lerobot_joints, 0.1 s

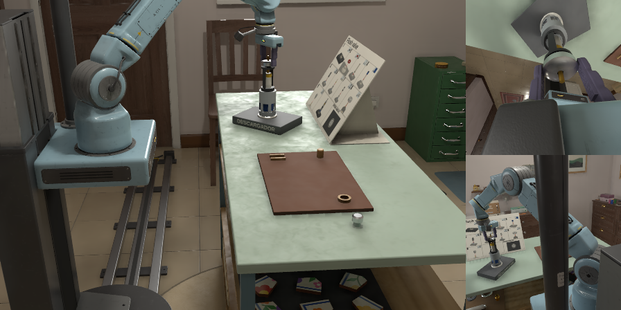R joints -39 42 -3 74 -18 75 -15, 546 365 222, 0 0 -100, 49 -87 -1, 47. Torso joints 538. Base. Camera 328 -1369 612, 6 92 -39, 100 -7 -1
{"j1.pos": -38.5, "j2.pos": 42.2, "j3.pos": -3.0, "j4.pos": 74.4, "j5.pos": -18.4, "j6.pos": 74.9, "j7.pos": -15.1, "grip.pos": 66, "t1.pos": 538.5, "forward.pos": 0.0, "left.pos": 0.0, "turn_left.pos": 0.0}

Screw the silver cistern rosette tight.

{"j1.pos": -40.1, "j2.pos": 43.3, "j3.pos": -6.5, "j4.pos": 72.3, "j5.pos": -16.1, "j6.pos": 76.7, "j7.pos": -3.4, "grip.pos": 64, "t1.pos": 538.5, "forward.pos": 0.0, "left.pos": 0.0, "turn_left.pos": 0.0}
